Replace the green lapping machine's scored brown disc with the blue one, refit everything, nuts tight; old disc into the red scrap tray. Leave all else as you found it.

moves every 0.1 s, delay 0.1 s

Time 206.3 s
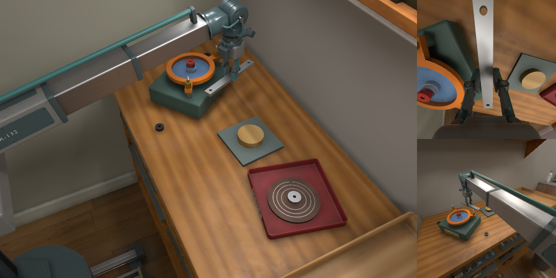C548 R517694503500600500575500434025e496640490

R452460520500486500500
R456473517500487501500
R469492513500491501500
R482507508500494501500
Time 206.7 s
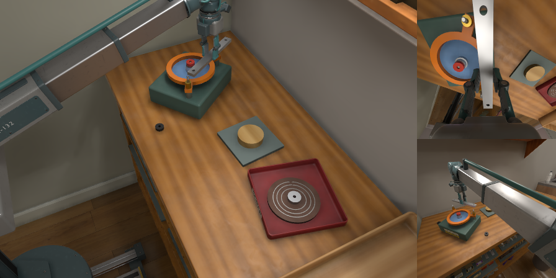C548 R498678511500600500586500449025e478627497

R493513503
R498511501
hold
hold
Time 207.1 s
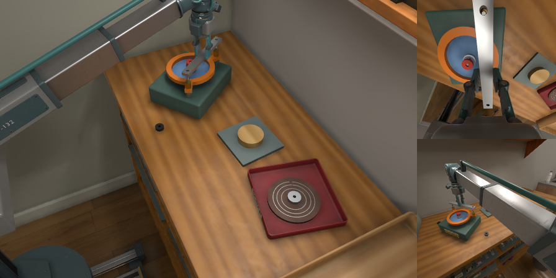C548 R495681512500600500588500452025e476630497

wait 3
R500500500
R500502500
R500503500
R500504500
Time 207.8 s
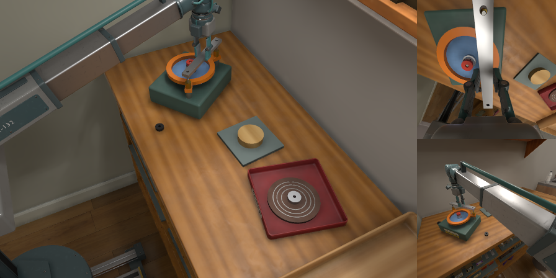C548 R495682512500600500588500452025e476630497

R499504500
R499504500
R500504500
R500504500
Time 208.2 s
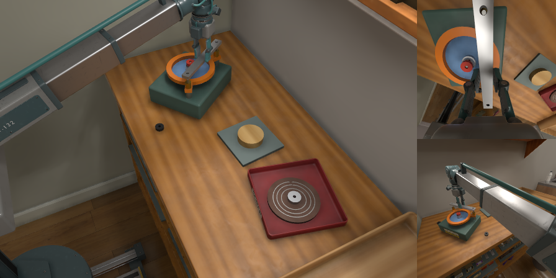C548 R495684512500600500588500452025e476632497

R500504500
R500505500
R501506500
R501506500
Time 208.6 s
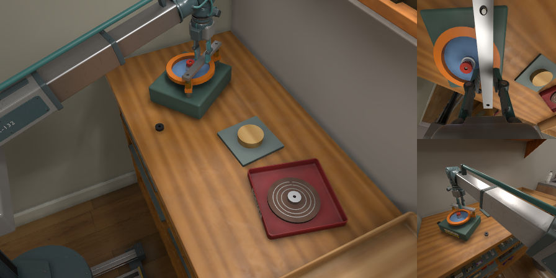C548 R495685512500600500588500452025e476633497

R500504500
R499501499
R499501499500500500500
R499501500
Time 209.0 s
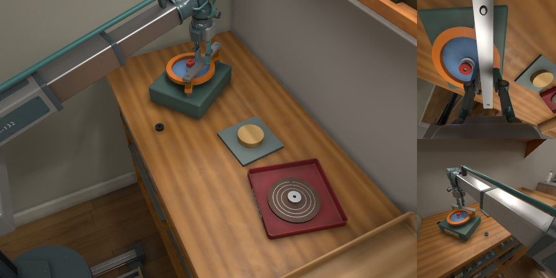C548 R495687512500600500588500452026e476634497

R499501501
R500502501
R500504500
R500505499
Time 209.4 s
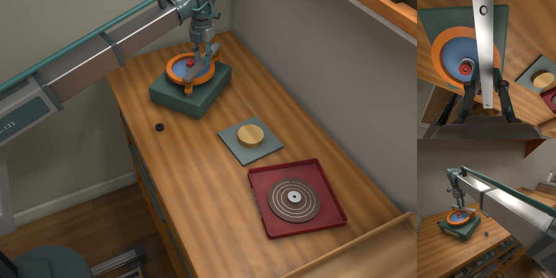C548 R495687512500600500588500453025e476635497

R500504499
R500504500
R500503500
hold
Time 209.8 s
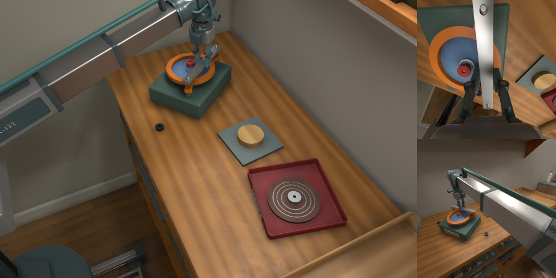C548 R495689512500600500588500452025e476637497

hold
R500500500500500500513
R500501500
hold
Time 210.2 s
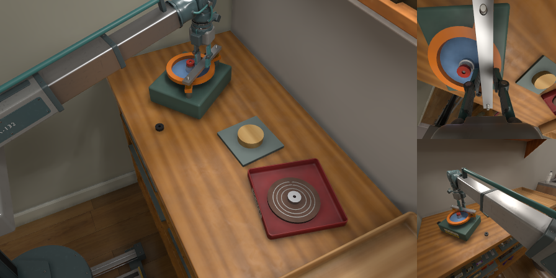C548 R495690512500600500588500453027e476637497

hold
hold
hold
R500491500
R500482502500499500505
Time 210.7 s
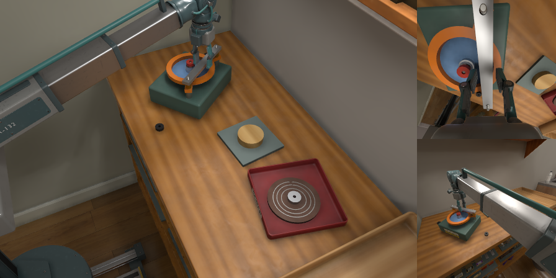C548 R495690512500600500588500453039e476637497

R500471512500496500500
R501468526500490500500
R502476547500481500500
R503489564500473500500
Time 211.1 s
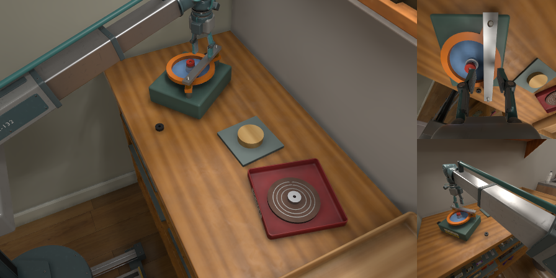C548 R495680518500600500591500459044e476630501

R504506573500468500500
R504519575500466500500
R503529571500465500500
R503537568500464500500
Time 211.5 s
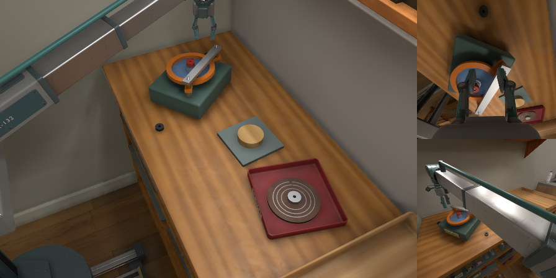C548 R497682543500600500600500497044e479629523

R502546562501464500500
R503552556501464500500
R502557544501464500500
R502558533500466500500
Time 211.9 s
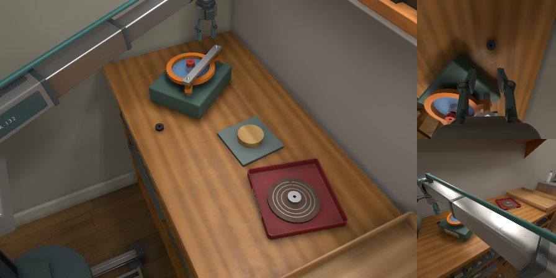C548 R498699564500600500592500540044e481642544

R500550520500471500500
R500538510500479500500
R500524503501487500500
R500513500
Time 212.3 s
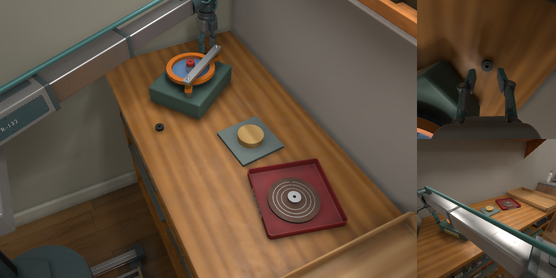C548 R498716571500600499573501568044e482659553

R500506500
hold
R500501500
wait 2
R501511500
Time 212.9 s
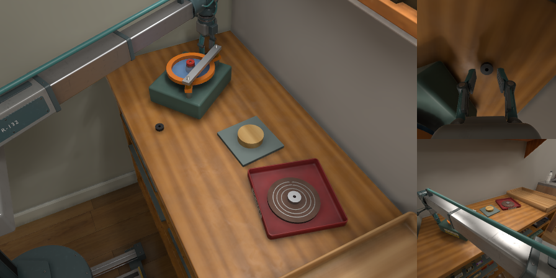C548 R498718572500600500571500570044e482662553

R501520500
R501520501
R500512501500500500460
R500505500500500500460
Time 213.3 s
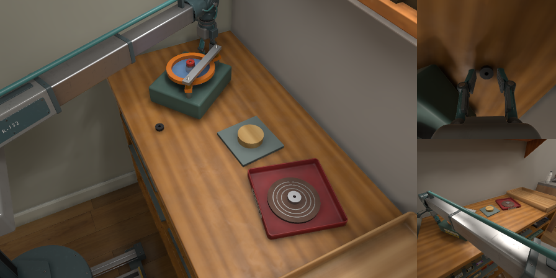C548 R499723572500600500571500570044e482667553

R500503500500500500460
R500501500500500500464
R500501500
hold
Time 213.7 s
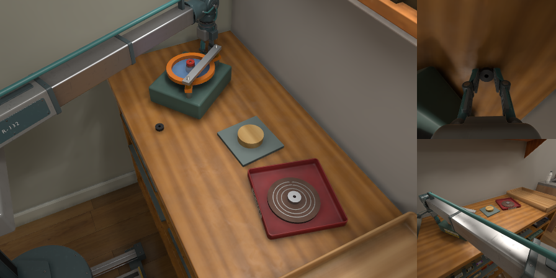C548 R499724572500600500571500570029e482668553

hold
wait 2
R500495500
R500487499500499500500
R501469496500493500500
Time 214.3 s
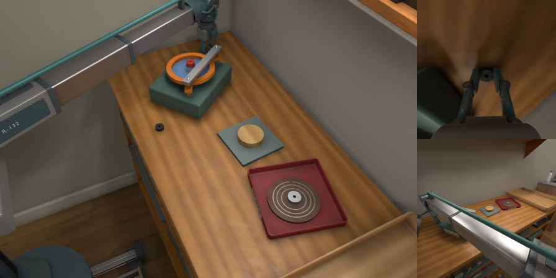C548 R499724572500600500571500570029e482667553

R502453491500485500500
R505441482500474500500
R507438473500464500500
R509438463500458500500
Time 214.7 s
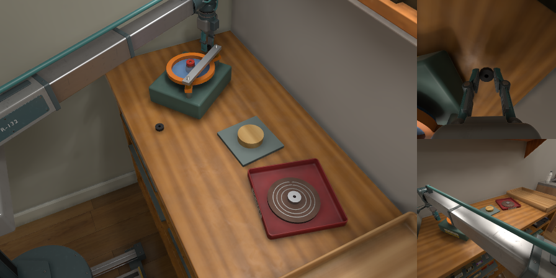C548 R499710569500600500559500581029e483655550

R510442456500455500500
R512447450500455500500
R513453447500455500500
R513463447500456500500
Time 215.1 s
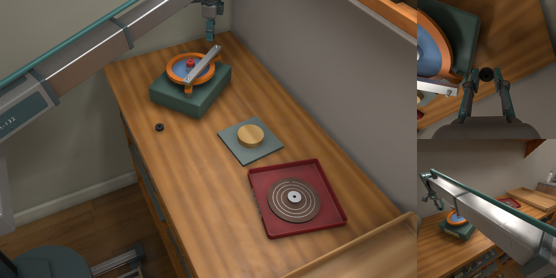C548 R503689554500600500510500599029e485636537

R512475451500459500500
R509491464499469500500
R505503478499480500500
R503509490499490500500
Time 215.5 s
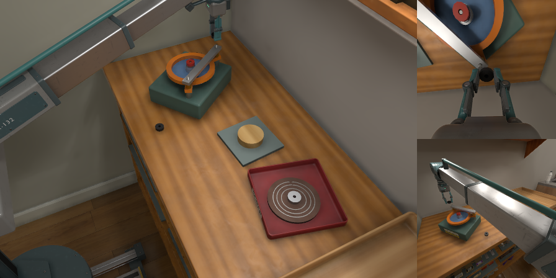C548 R507679536500600500459500591029e489627520

R501509496
hold
hold
hold
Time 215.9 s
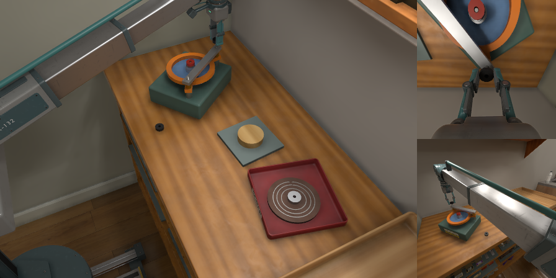C548 R507682534500600500454500589029e489629519

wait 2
R500501500
R500503500
R500504500
R500506500
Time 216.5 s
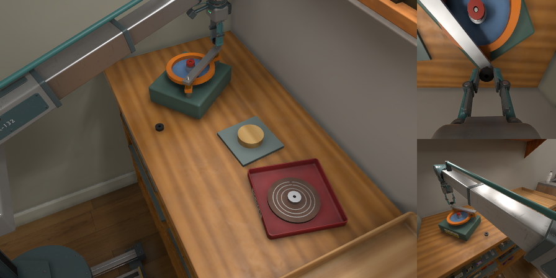C548 R507682534500600500454500589029e489630519

R500506500
R500507500
R500506500
R500506500
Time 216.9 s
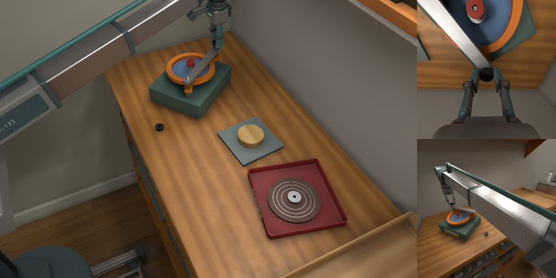C548 R507684534500600500454500589029e489632519

R500505500
hold
hold
R500501500500525500500
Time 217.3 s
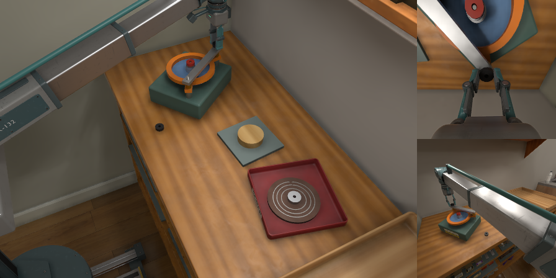C548 R507686534500600500454500589029e489633519

R500501500500550500500
R500502500500568500500
R500502500500573500500
R500502500500574500500
